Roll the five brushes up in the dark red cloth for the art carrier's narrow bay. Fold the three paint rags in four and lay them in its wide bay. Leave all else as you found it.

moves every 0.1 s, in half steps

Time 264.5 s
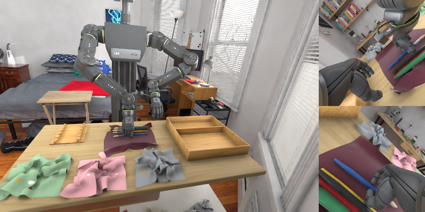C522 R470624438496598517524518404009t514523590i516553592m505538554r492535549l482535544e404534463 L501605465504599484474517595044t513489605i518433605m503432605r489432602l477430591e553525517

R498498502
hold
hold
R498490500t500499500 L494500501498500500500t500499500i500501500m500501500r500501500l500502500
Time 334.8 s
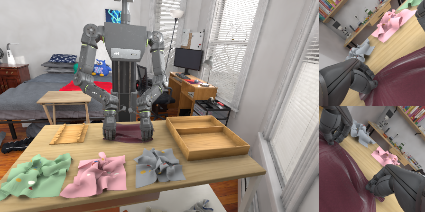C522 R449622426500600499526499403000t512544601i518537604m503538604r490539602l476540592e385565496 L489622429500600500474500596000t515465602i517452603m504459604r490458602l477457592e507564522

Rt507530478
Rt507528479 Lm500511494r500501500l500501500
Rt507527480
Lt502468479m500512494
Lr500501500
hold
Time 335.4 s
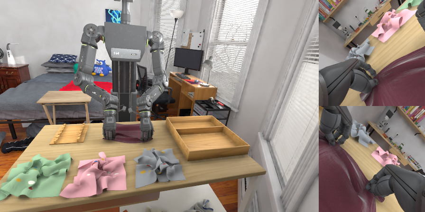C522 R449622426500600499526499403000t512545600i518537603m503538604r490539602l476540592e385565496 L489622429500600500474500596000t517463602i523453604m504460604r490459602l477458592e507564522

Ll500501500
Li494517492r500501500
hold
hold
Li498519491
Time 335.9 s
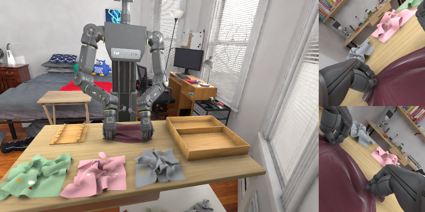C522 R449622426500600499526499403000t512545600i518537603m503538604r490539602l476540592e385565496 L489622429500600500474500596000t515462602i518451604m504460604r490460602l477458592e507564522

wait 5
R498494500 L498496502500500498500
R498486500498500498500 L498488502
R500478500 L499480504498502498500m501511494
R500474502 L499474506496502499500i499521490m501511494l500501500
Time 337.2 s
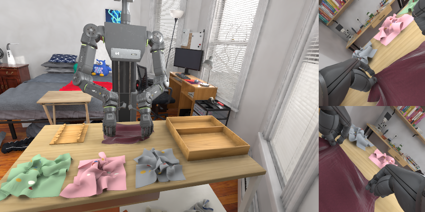C522 R449617426501600497526497403000t512546600i518536603m503538604r490539602l476540592e383565496 L489617430501600497474503597000t517458601i519449605m504466603r490461602l477459592e509564524

Rt501500502i500500499m500500499r500504500l500504500 Lm501507496
Rt502510495i500494496m500497498
Rt501501499i500498499m501498499
Rt499494502i499502501m501500500 Li497523490l500501500
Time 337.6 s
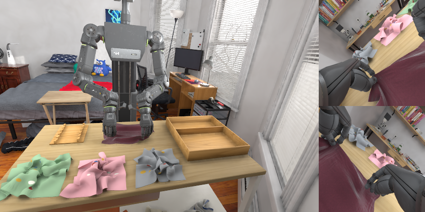C522 R449617426501600497526496403000t512547600i520537603m503540604r490542602l476543592e383565496 L489617430501600497474503597000t517458601i520449605m504467603r490461602l477459592e509565525

Rt499492503
Li497524489
Rt498493502i500501500
Ri501500501
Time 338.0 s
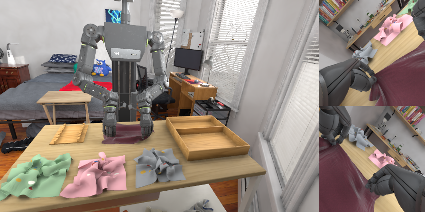C522 R449617426501600497526496403000t512545601i519540604m503540605r490542602l476544592e383565496 L489617430501600497474503597000t517457600i519448606m504467602r490461602l477460592e509565525

hold
Rt498494502 Lt502474481
Rt497492502i501501501m499502501
hold
hold
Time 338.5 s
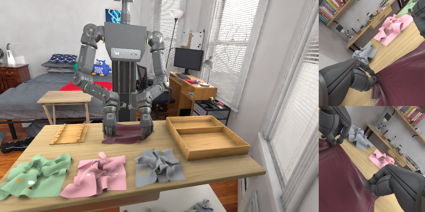C522 R449617426501600497526496403000t512544601i521540605m503539604r490542602l476544592e383565496 L489617430501600497474503597000t517456600i519448606m504469602r490461602l477460592e509565525

Rt497494502m500502501
Rt497494501
hold
Rt496494501m500501501
R500498502t496494502i501502501m500502501l500501500
R500494500t496486503i502508502m499509502r499507501l499507501 L500496502498500500500
R502490500502500498500t495474504i503520504m499517503r500516501l499518501 L501490504496500503500
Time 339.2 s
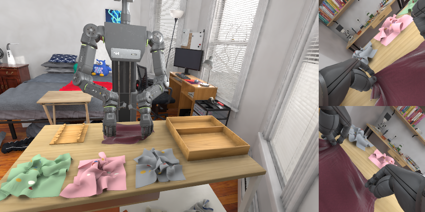C522 R450617426501600497526496403000t512541600i522543606m503542605r489546603l476548593e383565496 L489617430501600497474504597000t517456600i519448606m504469602r490461602l477460592e509565525

R504484497504500497500t495467503i503526502m498527502r500523500l500521500 L501484508495500505500
R505480495505500495500t498475501i500523500m500520500 L502480510493500507500
R507476493507500495500t501487500i498514499m501513499r500511499l501509499 L502478512493500507500
R507476493507500493500t502496500i498509498l501505499 L502478512493500507500
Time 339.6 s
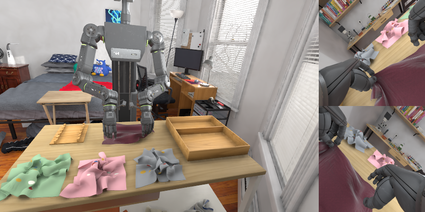C522 R450614425504600500526499403044t509510603i522567607m502567606r489567603l476567592e383565495 L489614431497600493474506596000t517456600i519448606m504469602r490461602l477460592e511565527

R508480490509500492500t502499500i498502498 L501480514491500508500
R510482490509500492500i498500499 L501480516491502508500
R512484490511500492500t502500501i498498499l500501500 L501480518490502510500
R515484491511500492500 L502480520490502510500
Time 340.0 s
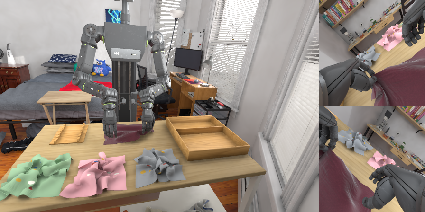C522 R452611423508600505526503403045t511510604i519568606m503568606r489568602l477570592e384564492 L489611433492599488475509596000t517456600i519448606m504469602r490461602l477460592e513566531

R515486491511500492500 L501480518490500510500
R515488491511502492500i499500499m500500499 L501482518491500508500
R511490492509502494500i499500500 L501486514493500505500
R509492494507502495500t501501500 L500490512495502505500
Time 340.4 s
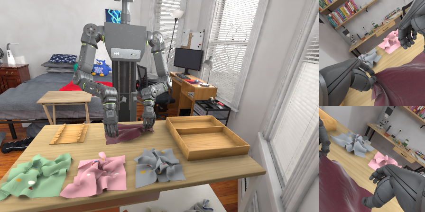C522 R455610421512599511525508404045t511510604i518568606m503568605r489568602l477570592e387562490 L489608435488598483474513596000t517456600i519448606m504469602r490461602l477460592e515567536

R504496499504500497500i499500500
hold
R500498502 L500498502
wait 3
R501502504498500500500t500503500i500497500m501497500r500497500l500497500
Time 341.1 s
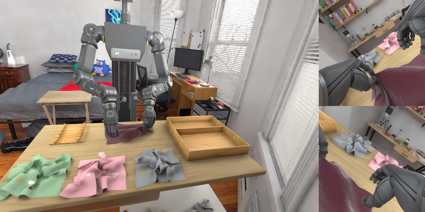C522 R455609421513598512525508404044t512511604i518567605m503568605r489568602l477570592e387562489 L489608436487598483475514596000t517456600i519448606m504469602r490461602l477460592e516567537

R501504508496500503500t501508500i500496500m501498500
R502510512493500503500t500502500i500498500l500498500
R503516514489500506500t501507500i500496500m500498500
R503520516489500506500t500498500i500501500
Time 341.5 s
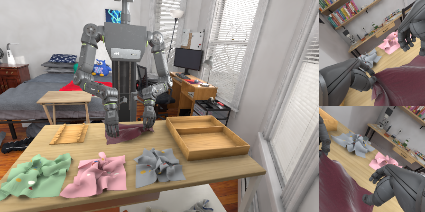C522 R456611422511599509525506403036t513516604i517564605m504566605r489565602l477567592e387563491 L489608436487598483475514596000t517456600i519448606m504469602r490461602l477460592e516567537

R503522518489498506500i500501500
R503522516491500506500
R501524516491500508500
R501526516493500507500
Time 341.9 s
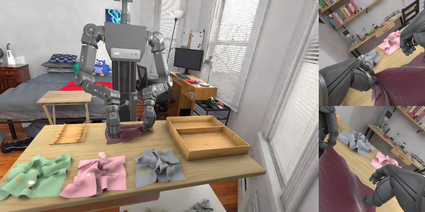C522 R456615424508600503525501403038t513514604i518565605m504564605r489565602l477567592e388564493 L489608436487598483475514596000t517456600i519448606m504469602r490461602l477460592e516567537

R501526514493500507500
R500524512
R500524510497500505500
R499522506
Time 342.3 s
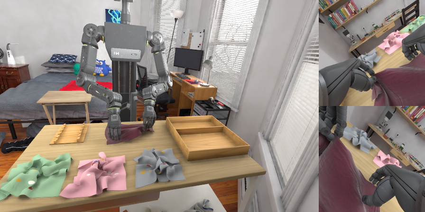C522 R456619426504600501525499403038t513514604i518565605m504564605r489565602l477567592e389565495 L489608436487598483475514596000t517456600i519448606m504469602r490461602l477460592e516567537

R501518504
R500512502
hold
hold
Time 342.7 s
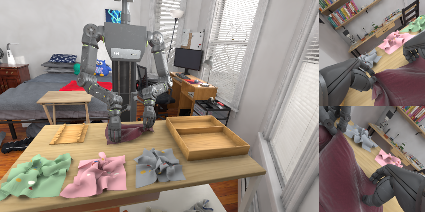C522 R456622426503600500525499403038t513514604i518565605m504564605r489565602l477567592e390566496 L489608436487598483475514596000t517456600i519448606m504469602r490461602l477460592e516567537

hold
R498500502
R498502502
R498504502
R498504502
R498506502
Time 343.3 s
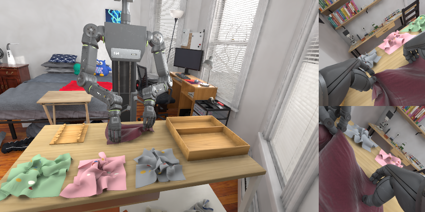C522 R456622426504600500525499403038t513514604i518565605m504564605r489565602l477567592e390566496 L489608436487598483475514596000t517456600i519448606m504469602r490461602l477460592e516567537

Rm500501500
Rm500501501
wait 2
Rt500505500i500494500m500495500r500494500l500494500
Rt500511500i500489500m500490500r500489500l500489500
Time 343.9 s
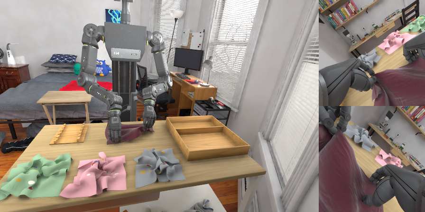C522 R456622426504600500525499403037t513514604i517564605m504564605r489564602l477566592e390566496 L489608436487598483475514596000t517456600i519448606m504469602r490461602l477460592e516567537

R498504502t500509499i500496499m500498500r500495500l500494500
Rt502525493i500488497m500494499r500496500l500496500
Rt504537483i499481493m500490496r500496500l500496500
Rt504534482i499481493m500489497
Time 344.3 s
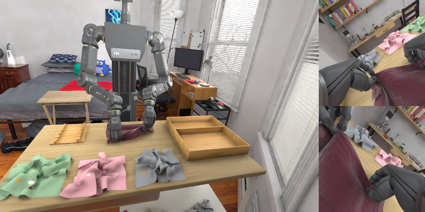C522 R456622426503600500526499403001t514538599i517549603m504554603r489556603l476557592e390566496 L490608436487598483475514596000t517456600i519448606m504469602r490461602l477460592e516567537

Rt503521488i500486494m500491497r500495500l501495500
R498502502t503516491i500487495m500493498r500496500l501496500
Rt502512494i500488496m500494499r500496500l500496500
Rt501508497i499490497r500497500l500497500
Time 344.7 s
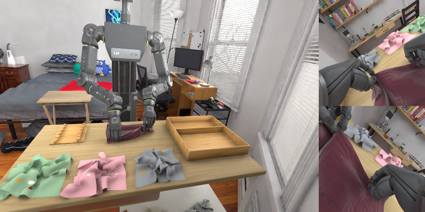C522 R456622426504600500526499403000t514540599i517550603m503552603r489550602l477552592e390566496 L489607436487598483475514596000t517456600i519448606m504469602r490461602l477460592e516567537

R498504502t500502500i500493499m500496500
Rt500499501i500496499m500497500r500498500l500498500
Rt499496502i500497499m500498500r500498500l500498500
Rt499495503i500498500
Rt499494503i500500501m500500501
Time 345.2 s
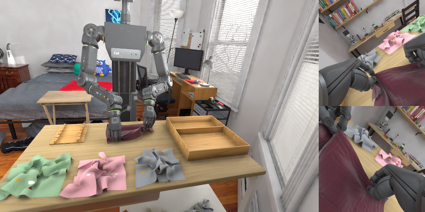C522 R456622426504600500526499403001t513536601i517548604m503550604r489547602l477549592e390566496 L489608436487598483475514596000t517456600i519448606m504469601r490461602l477460592e516567537

Rt500495502
Rt500497501r500499500l500499500
Rt500498501r500498500l500498500
Rt500498501
R500500500500500500500t500501500i501500500m500500501
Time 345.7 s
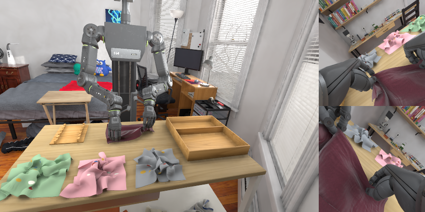C522 R456622426504600500525499403004t513532603i517548605m503550604r489545603l477547592e390566496 L489608436487598483475514596000t517456600i519448606m504469601r490461602l477460592e516567537

R498502502t501513495i500493498m501496499
R498504502t503526486i499486494m501492497
Rt505532479i499482491m501490496
Rr500499500l500499500
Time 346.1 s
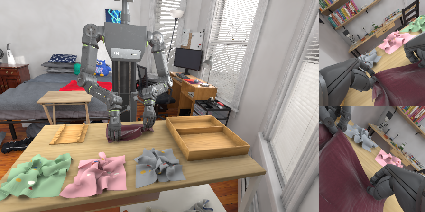C522 R456622426504600500526499403000t513535602i516547604m504548604r489545602l477546592e390566496 L489608436487598483475514596000t517456600i519448606m504469601r490461602l477460592e516567537

Ri500481491m500490496
Rt505532479r500498500
Rt505532479l500499500
Ri499480490m500489495l500499500
hold
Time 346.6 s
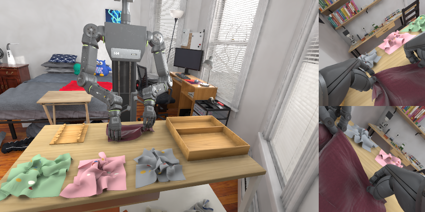C522 R456622426504600499526498403000t513536602i517546604m503548604r489543602l477545592e390566496 L490608436487598483475514596000t517456600i519448606m504469601r490461602l477460592e516567537

Rt505533478l500499500
hold
Rr500499500
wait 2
R496496501502500498500
R494486501
R494476503499500494500m502489495
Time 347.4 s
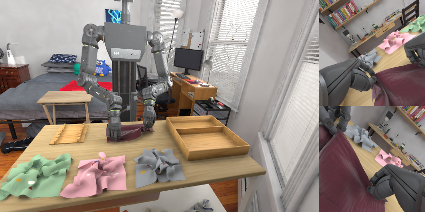C522 R456622426505600500526499403000t512536602i516547604m502548604r489542602l476544592e390566496 L490608436487598483475514596000t517456600i519448606m504469601r490461602l477460592e516567537

R495470507496500491500
R496468511494500489500
R494468513494498489500
R496474513494498489500m500488495
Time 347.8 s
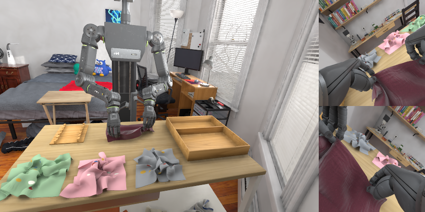C522 R456617428510599498526495403000t513536602i516547604m504548604r489542602l476544592e386566498 L489608436487598483475514596000t517456600i519448606m504469601r490461602l477460592e516567537

R498480511494500491500
R497488507i500479490
Rl500499500
Rt506534478
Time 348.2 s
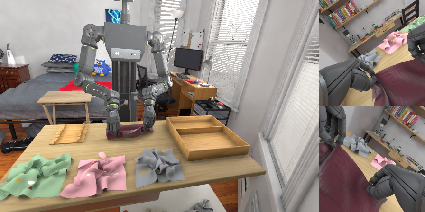C522 R455614429514599495525492404000t513535603i517546605m502547605r489542602l476544592e384567500 L489608436487598483475514596000t517456600i519448606m504469601r490461602l477460592e516567537

R500498502i499479489r500499500
Rm502488494
hold
hold
Rt505534477m502487494l500499500
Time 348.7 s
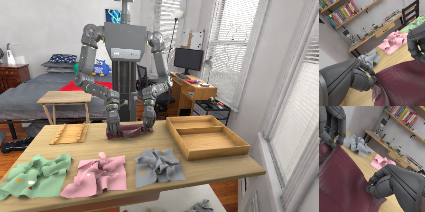C522 R455614429514599495525492404000t513536603i518546605m502548605r489541602l476543592e384567500 L489608436487598483475514596000t517456600i519448606m504469601r490461602l477460592e516567537

hold
hold
hold
Ri498478489r500499500
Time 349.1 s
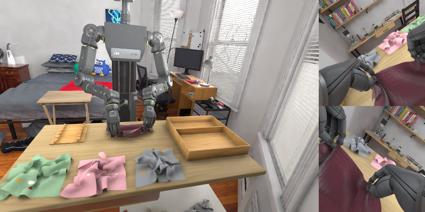C522 R455614429514599495525492404000t514537603i518547605m502542604r489541602l476542592e384567500 L489608436487598483475514596000t517456600i519448606m504469601r490461602l477460592e516567537

Rt504533478
Rl501499500
Ri498476488
Rt504531478r500499500
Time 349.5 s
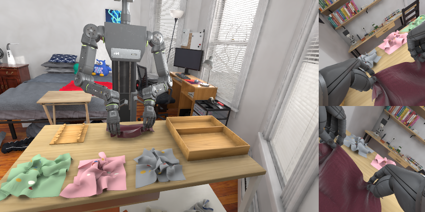C522 R455614429514599495525492404000t515540602i518548606m502541603r489540602l477542592e384567500 L489608436487598483475514596000t517456600i519448606m504469601r490461602l477460592e516567537

Rt504531478i498474487m502493496
hold
hold
R499494504498500498500 L499496506498498498500
R498486509494500499500 L498490513495498497500
